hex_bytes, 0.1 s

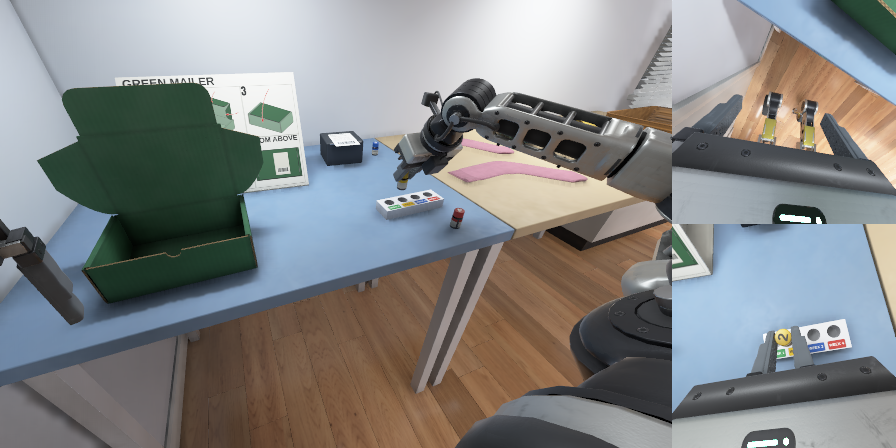R 152 256 559, -24 79 56, 93 1 38, 21. L -295 209 127, 0 100 0, 81 0 59, 110. Base. Head -36 35. Camera 351, 0 57 82, 100 0 0

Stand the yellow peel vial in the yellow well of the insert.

7D48228557FD801808E26800800800800800800000800800800800800
